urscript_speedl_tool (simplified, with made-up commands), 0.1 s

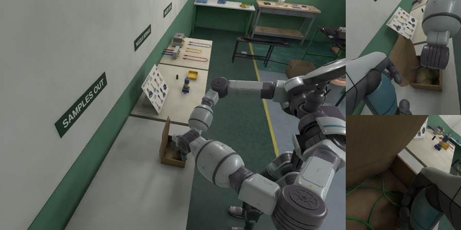R 127 1150 954, 0 100 0, -14 0 99, 0, tips 24 44 134, 27 68 136, 9 56 78. L 84 873 705, 0 100 0, 41 0 -91, 26, tips 24 -26 133, 25 -90 135, 9 -54 92. Base. Camera 1166, 4 65 76, 100 -6 0

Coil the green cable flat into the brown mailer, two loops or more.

right: speedl(in_tool([0.000, 0.000, 0.000, 0.00, 0.00, 0.00]), a=5)
right: rq_move(255)
right: set_thumb([-0.001, -0.010, 0.003])
right: set_index([0.000, 0.010, 0.001])
right: set_middle([0.000, 0.000, 0.000])
left: speedl(in_tool([0.000, 0.000, 0.000, 0.00, 0.00, 0.00]), a=5)
left: rq_move(198)
left: set_thumb([0.000, 0.000, 0.000])
left: set_index([0.000, 0.000, 0.000])
left: set_middle([0.000, 0.000, 0.000])
set_base([0.000, 0.000, 0.00])
